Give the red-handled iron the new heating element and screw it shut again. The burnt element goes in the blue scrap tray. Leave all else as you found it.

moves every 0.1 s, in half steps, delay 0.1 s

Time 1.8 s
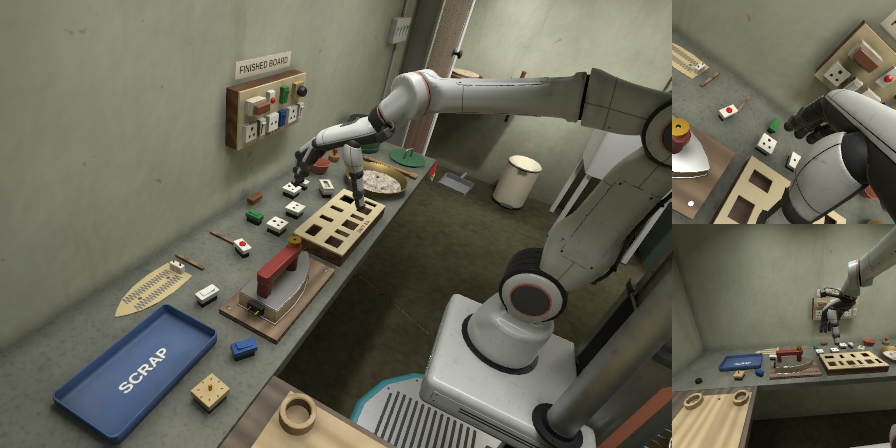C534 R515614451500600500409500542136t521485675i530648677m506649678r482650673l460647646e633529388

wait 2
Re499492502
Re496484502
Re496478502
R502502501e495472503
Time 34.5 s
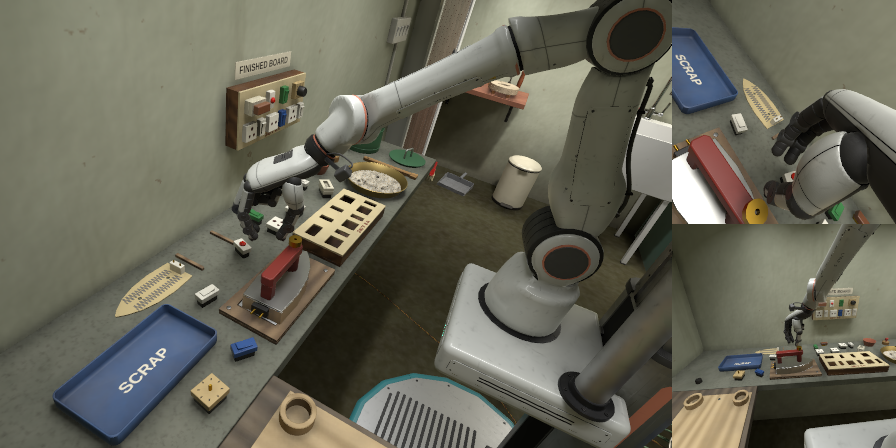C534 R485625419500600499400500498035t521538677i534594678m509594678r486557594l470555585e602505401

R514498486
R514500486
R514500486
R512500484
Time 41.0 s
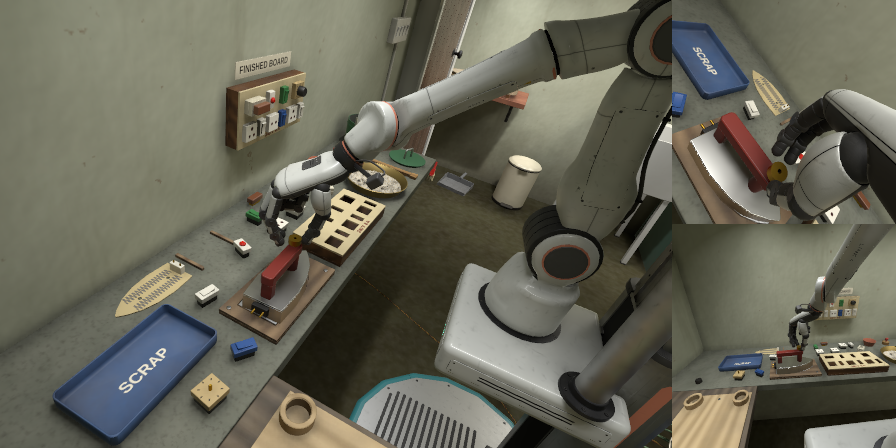C534 R499625418500600500400500499033t518540676i534594678m509594678r486557594l470555585e614503398

R491498511t503501500
R486498512
R487498513
R490498513t500507499
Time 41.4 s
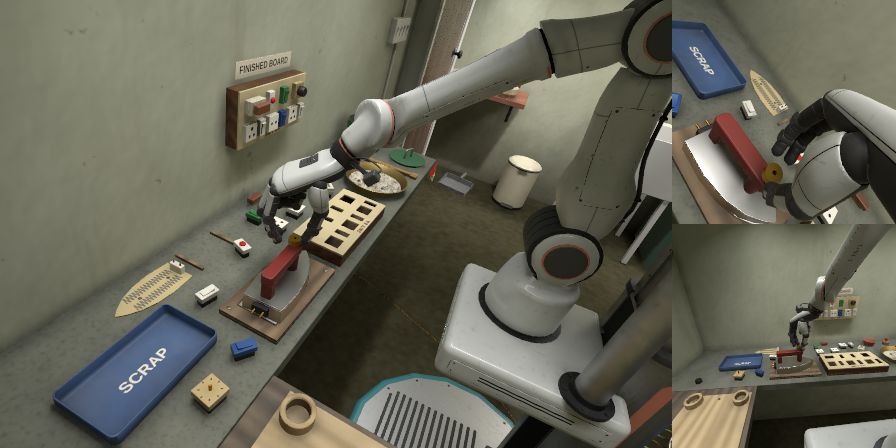C534 R497625419500600500400500498038t522535677i534594678m509594678r486557594l470555585e612503398

R490498510
R489498507t500509498
R489500507t501511498
R488500506t501510498
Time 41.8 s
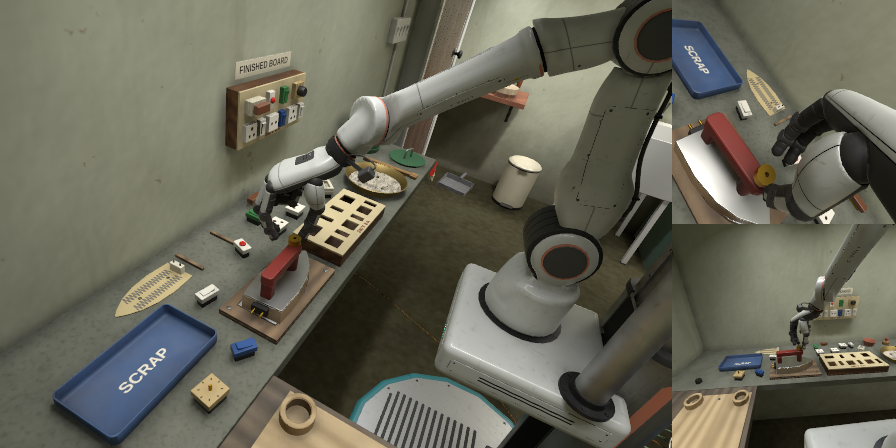C534 R495625421500600500400500498038t521535677i534594678m509594678r486557594l470555585e610504399

R486498504
R486498502t503507499
R487500500
R488500496t503502500
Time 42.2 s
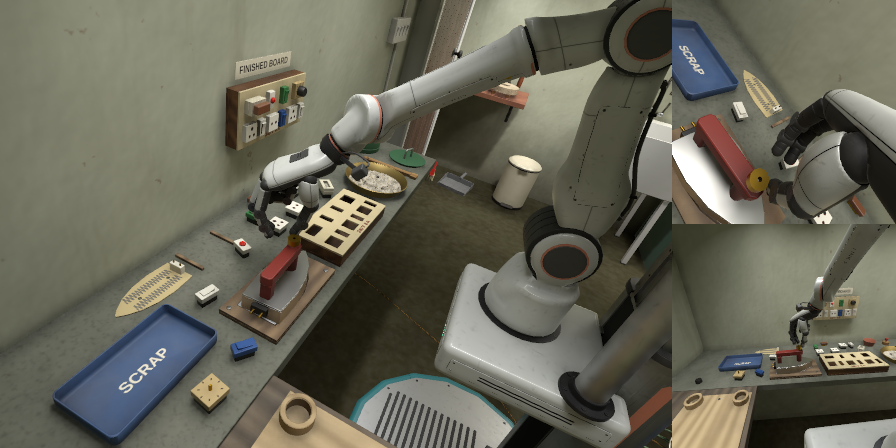C534 R492625423500600500400500498030t520543676i534594678m509594678r486557594l470555585e607504400

R489498494t503500500
R489498491t503498500
R490500490t503497501
R492500488t502495501
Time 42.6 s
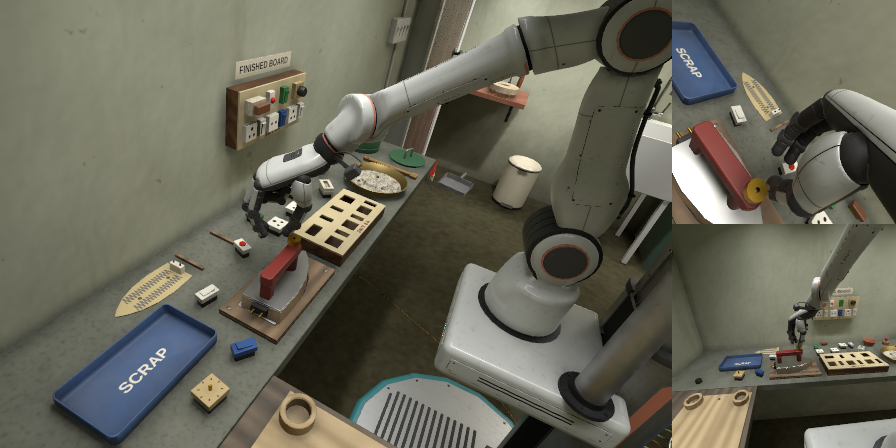C534 R489625422500600500400500498028t521545675i534594678m509594678r486557594l470555585e605504401

R494498485t502495501
R498500483499500502500t503495501
R504500482t503495501
R506500482t503494501
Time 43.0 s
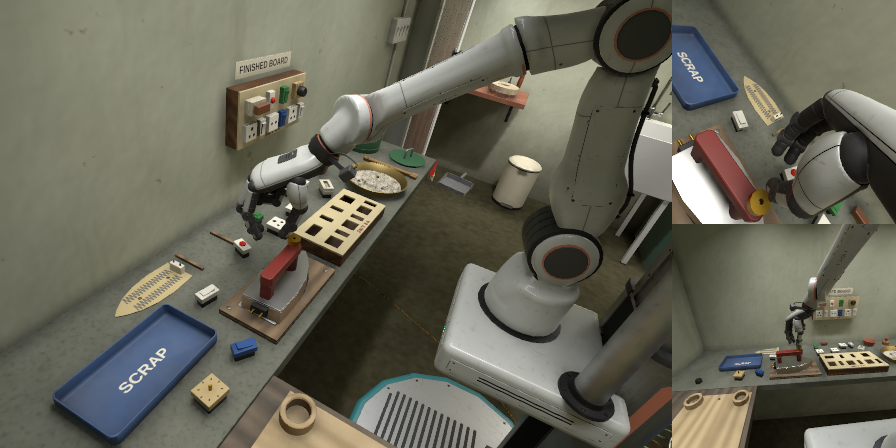C534 R487625419500600500400500498030t521543676i534594678m509594678r486557594l470555585e604505401

R506500482500500500500
R510502485t503493502
R514502486t503492502
R517502488
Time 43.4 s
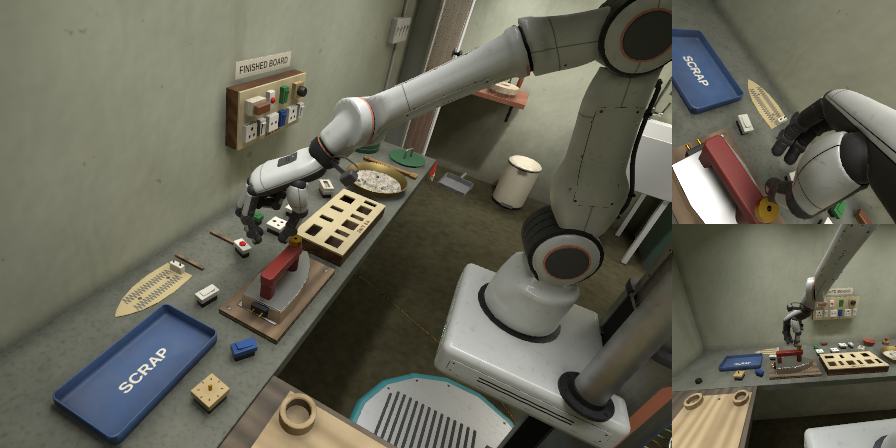C534 R487625416500600500400500498030t522542676i534594678m509594678r486557594l470555585e605504400

R519502489t501490502
R521502493t499489502
R522502497t497488502
R522502502t495488501
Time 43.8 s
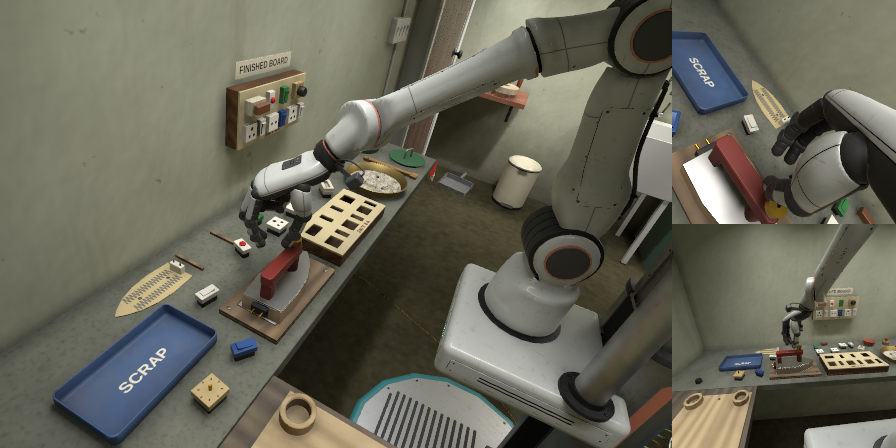C534 R490625413500600500400500498031t527542676i534594678m509594678r486557594l470555585e608504399

R519502505t493489501
R517500508t492492501
R515500510t492496500
R514500511t492500500
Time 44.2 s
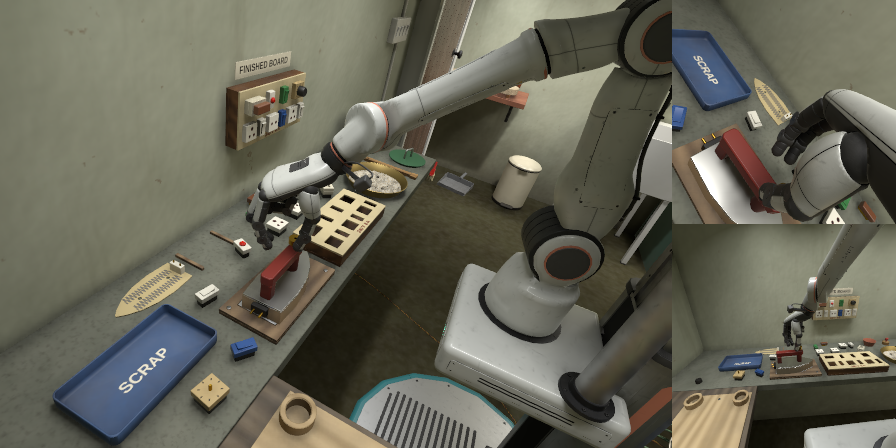C534 R493625413500600500400500498041t526532678i534594678m509594678r486557594l470555585e610503398

R511498512t492503499
R510496513t493505499
R509498515t494507498
R506498515t496508498
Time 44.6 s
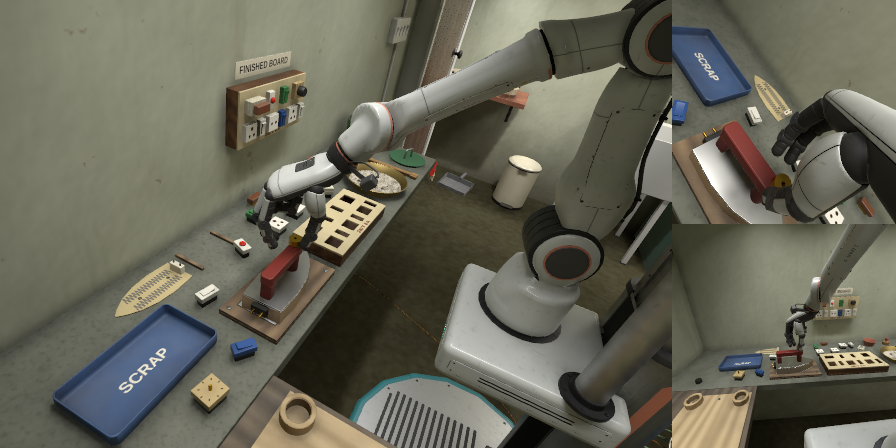C534 R496625415500600500400500498043t520530678i534594678m509594678r486557594l470555585e612503398

R503498515t498509498
R502498514t499508499
R500498516t499509499
R498498516t500509499
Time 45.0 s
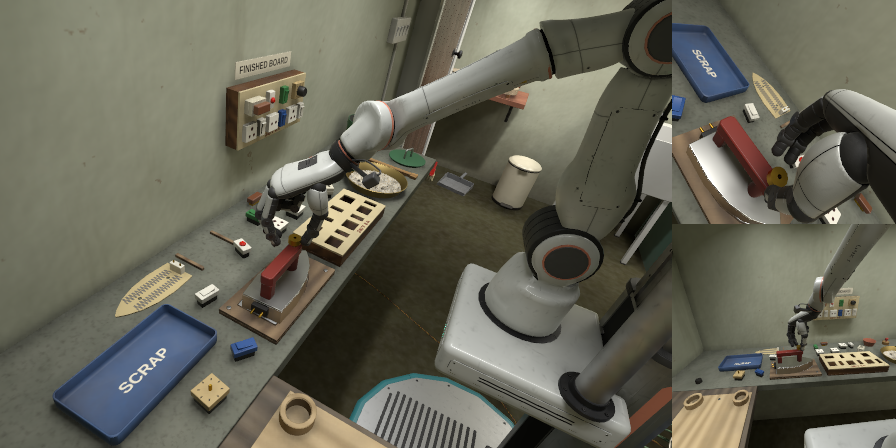C534 R497625417500600500400500498039t519534677i534594678m509594678r486557594l470555585e612503398

R496498515t500510498
R494496513t501509498
R493496512t503509498
R493498509t505507499
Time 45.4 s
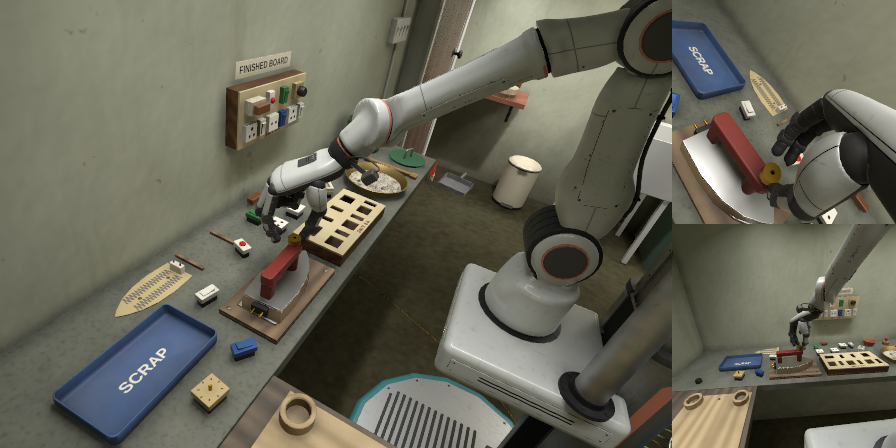C534 R496625420500600500400500498034t516539676i534594678m509594678r486557594l470555585e611503399

R491500508t505505500
R489500507t506503500
R491500505t506502500
R490498503t506500500
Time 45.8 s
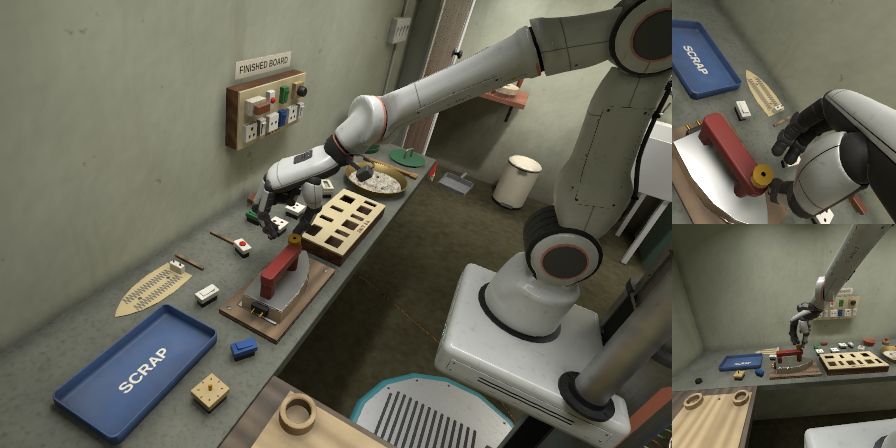C534 R494625422500600500400500498030t519543676i534594678m509594678r486557594l470555585e609504400

R489500501t505499500
R488500498t504498501
R487500497t503497501
R488498496t503497501
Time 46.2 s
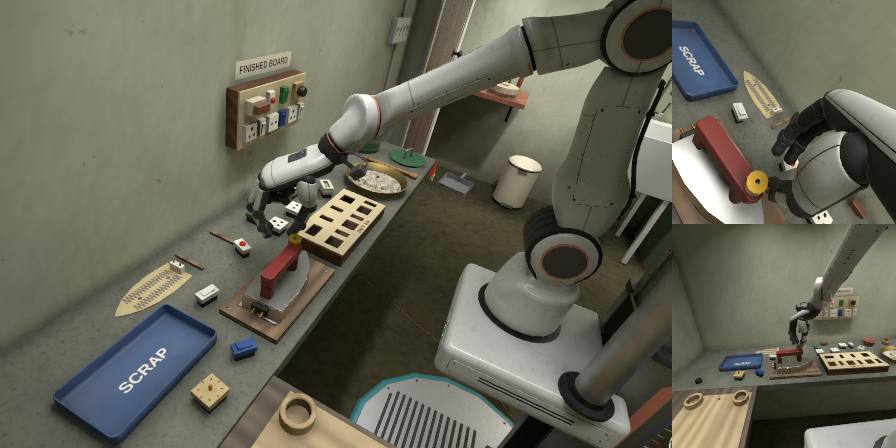C534 R491625423500600500400500498030t522543676i534594678m509594678r486557594l470555585e606504401

R491500493t503497500
R492498488
R493498487t502498500
R495500483
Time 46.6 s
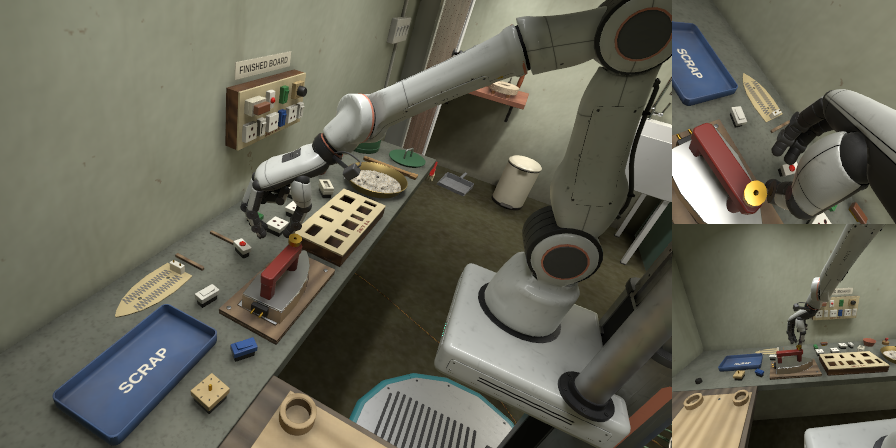C534 R488625421500600500400500498033t522540676i534594678m509594678r486557594l470555585e604504401

R498500483t502497501
R501500483
Rt503495501
Rt502495501
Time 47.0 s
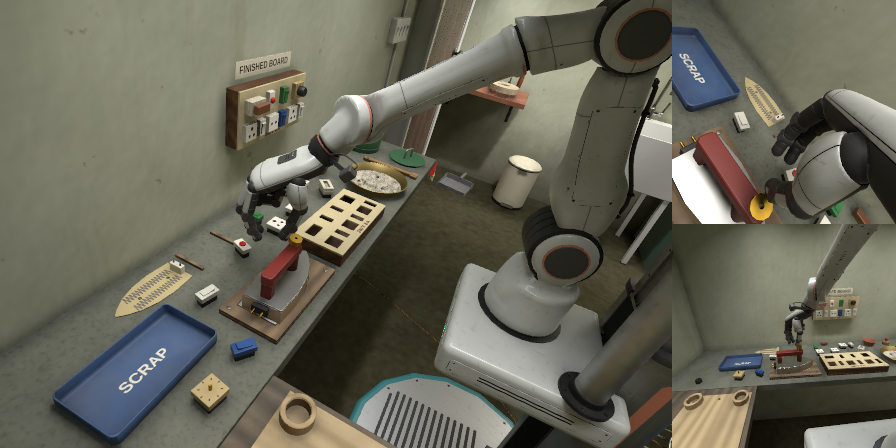C534 R487625418500600500400500498032t522541676i534594678m509594678r486557594l470555585e604504400

hold
Rt501494502
Rt501493502
R506502492t500493502
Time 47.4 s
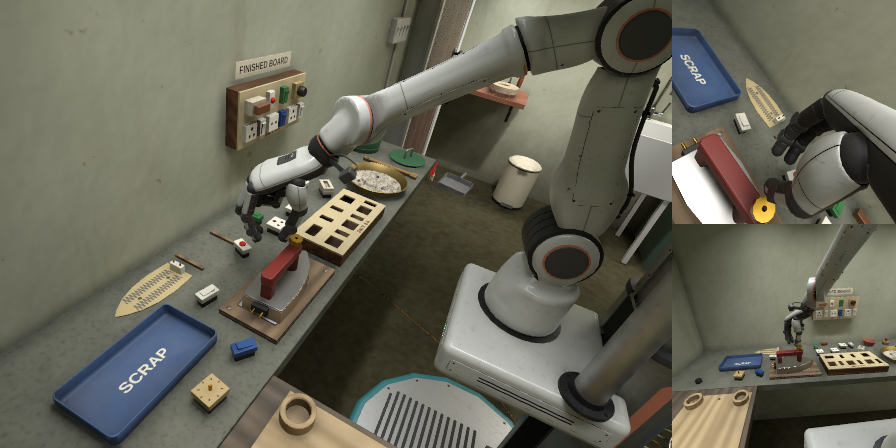C534 R487625418500600500400500498032t523541677i534594678m509594678r486557594l470555585e604504400

R508502486t500493501
R512502484
R514502486
R517502488t500492501
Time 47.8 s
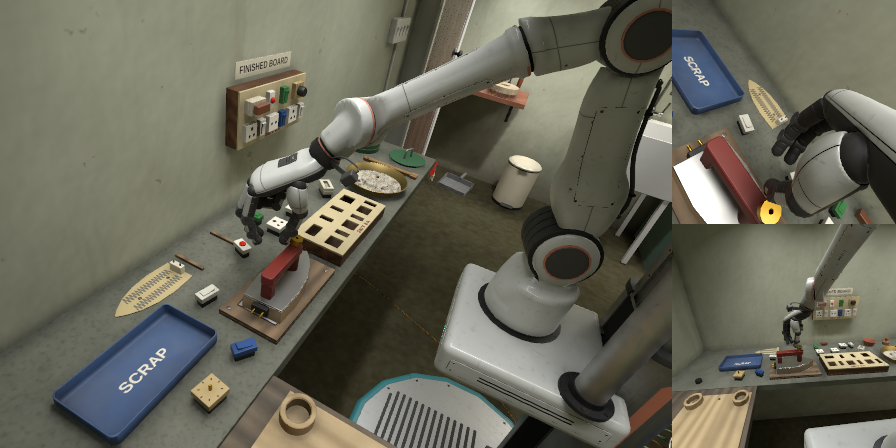C534 R488625415500600500400500498032t523541677i534594678m509594678r486557594l470555585e605504400

R519500492t499492501
R519500495t497491501
R521500499t495492500
R534500499t494495500
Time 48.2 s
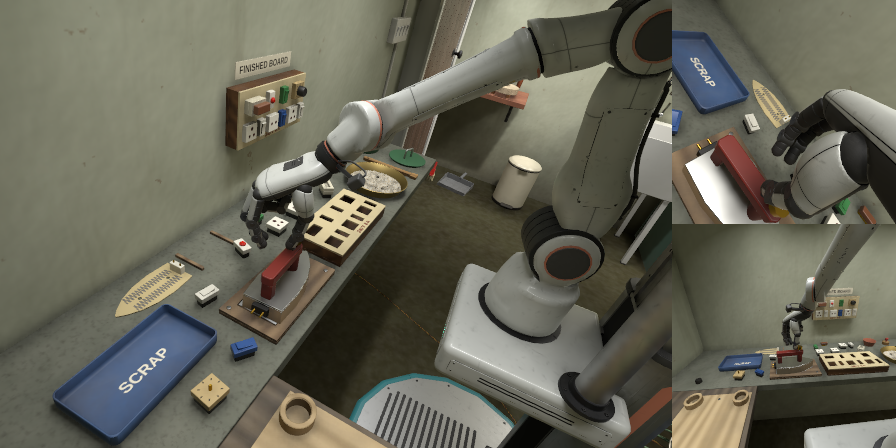C534 R491625413500600500400500498036t526537677i534594678m509594678r486557594l470555585e608504399

R544500502t493496500
R539498521t495500500
R528498535t499504499
R515500530t502506499
